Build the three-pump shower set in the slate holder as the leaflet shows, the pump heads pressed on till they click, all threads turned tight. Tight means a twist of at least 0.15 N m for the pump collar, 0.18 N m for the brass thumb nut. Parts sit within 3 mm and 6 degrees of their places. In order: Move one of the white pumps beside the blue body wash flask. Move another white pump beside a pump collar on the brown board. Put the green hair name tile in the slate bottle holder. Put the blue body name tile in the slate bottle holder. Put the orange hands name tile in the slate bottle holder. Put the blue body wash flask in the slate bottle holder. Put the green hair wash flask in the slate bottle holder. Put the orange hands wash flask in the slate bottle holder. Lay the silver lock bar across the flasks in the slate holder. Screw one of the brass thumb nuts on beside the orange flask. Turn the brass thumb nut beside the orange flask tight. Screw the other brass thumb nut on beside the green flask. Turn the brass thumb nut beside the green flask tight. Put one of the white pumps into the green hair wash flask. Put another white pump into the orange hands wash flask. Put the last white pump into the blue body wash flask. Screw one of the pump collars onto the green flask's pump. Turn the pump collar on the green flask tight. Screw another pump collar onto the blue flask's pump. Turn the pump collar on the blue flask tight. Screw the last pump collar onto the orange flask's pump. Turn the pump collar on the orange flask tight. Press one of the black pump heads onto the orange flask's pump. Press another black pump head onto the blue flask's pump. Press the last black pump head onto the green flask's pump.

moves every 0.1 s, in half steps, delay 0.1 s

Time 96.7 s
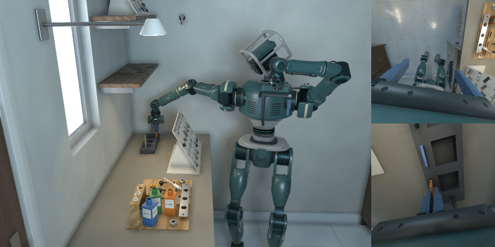C520 R445708774499600501400499505005e509618756 L601610587500600500405500532110e673567601

R500512500
R500508500
R500504500
hold
hold
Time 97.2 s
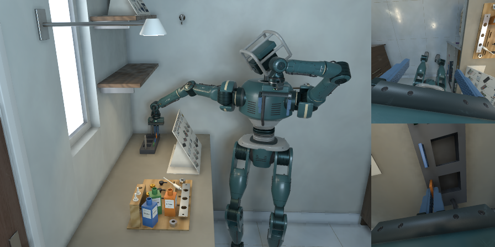C520 R445711774499600501400499505005e509620755 L601610587500600500405500532110e673567601

R500504500
R500508500
R500514500
R500516500
R500514498
R500510500500500500513
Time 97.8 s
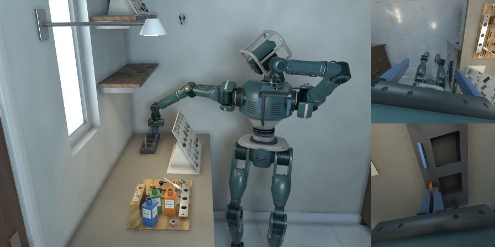C520 R445713774499600501400499505005e508622755 L601610587500600500405500532110e673567601

hold
hold
hold
R500500500500500500540
R500492500500500500540
